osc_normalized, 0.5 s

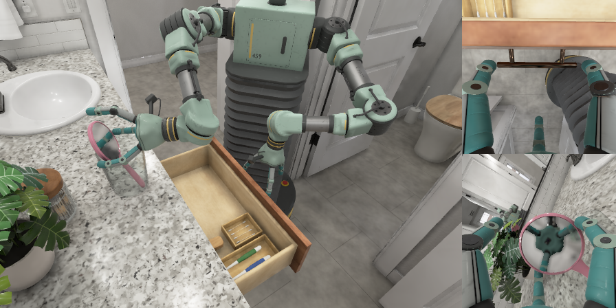R 676 -332 1090, 26 -96 -13, -4 13 -99, 126, tips 0 -71 147, 63 34 147, -62 35 147. L 423 68 788, 10 -10 -99, -26 -96 7, 142, tips 0 82 147, 71 -41 147, -71 -41 147. Camera 1124 70 1516, -73 -14 -67, -22 97 4

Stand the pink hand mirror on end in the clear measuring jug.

[-0.024, 0.088, 0.046, 0.052, 0.013, -0.001, -0.77, 0.000, 0.000, 0.000, -0.009, 0.005, 0.000, 0.007, -0.002, 0.001, 0.027, -0.025, -0.002, 0.000, 0.000, 0.000, -1.00, 0.000, 0.000, 0.000, 0.000, 0.000, 0.000, 0.000, 0.000, 0.000]
